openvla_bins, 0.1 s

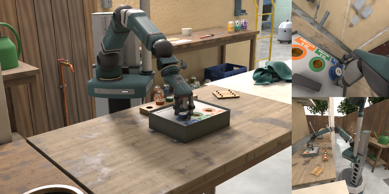R 128 58 1230, 2 96 29, 44 25 -86, 22, tips 6 20 125, 24 70 126, 6 45 69. Base. Camera 511, -3 -95 -30

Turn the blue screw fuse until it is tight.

128 128 128 128 128 128 24 128 130 127 127 126 127 128 128 128 128 128 128
